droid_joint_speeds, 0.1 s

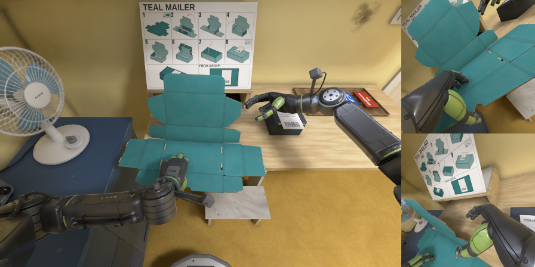R joints 52 47 -49 73 117 -54 20, 574 -183 989, -23 88 -41, 97 16 -20, 78, tips 15 -1 124, 23 90 125, 6 94 125, -10 40 66, -21 39 60. L joints 39 33 -80 130 -6 -91 78, 386 58 862, 24 -2 -97, -97 8 -24, 87, tips 16 2 124, 21 -97 125, 4 -103 124, -13 -95 121, -28 -95 107. Torso joints 444. Base. Head 0 49. Camera 100 -1 1410, 66 0 -75, 0 -100 0

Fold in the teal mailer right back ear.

[0.40, -0.03, -0.54, -0.01, -0.53, 0.26, 0.18, 0.41, -0.003, 0.040, 0.000, 0.000, -0.045, -0.001, 0.000, -0.039, 0.000, 0.000, 0.000, 0.000, 0.000, 0.000, 0.000, 0.26, -0.04, 0.20, -0.09, 0.79, -0.09, -0.09, 0.25, 0.001, 0.033, -0.001, 0.000, 0.045, 0.001, -0.001, 0.017, 0.001, 0.000, 0.040, 0.000, -0.001, 0.067, 0.012, -0.001, 0.000, 0.000, 0.00, 0.00, 0.00]
